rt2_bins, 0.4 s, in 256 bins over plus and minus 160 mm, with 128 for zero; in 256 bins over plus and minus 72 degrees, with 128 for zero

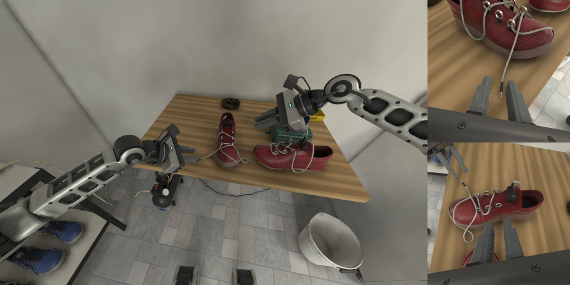R 505 -127 148, 26 70 -66, 94 -2 35, 15. L 446 91 42, 49 -60 -63, -87 -42 -28, 24. Base. Camera 121 4 432, 71 3 -71, 5 -100 0

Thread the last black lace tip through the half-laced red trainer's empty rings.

0 128 128 128 128 128 128 220 132 123 129 182 118 69 200 128 128 128
